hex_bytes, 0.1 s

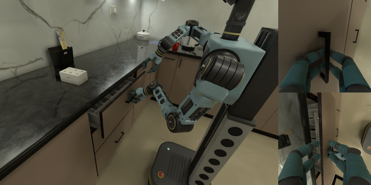R 89 363 888, -45 88 16, 81 48 -35, 23, tips 19 -20 131, 19 19 131, -19 19 131, -19 -20 131. L -9 558 795, -69 66 30, 60 76 -27, 0, tips 18 7 131, 19 -2 128, -19 -2 128, -19 8 131. Base. Camera 1283, 5 53 84, 100 -9 0

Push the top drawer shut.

88B7F57EC8608047F5CB88008008008008008008008008008008008007F878D882800800800FFF800800800800800800800800800800800800800800800
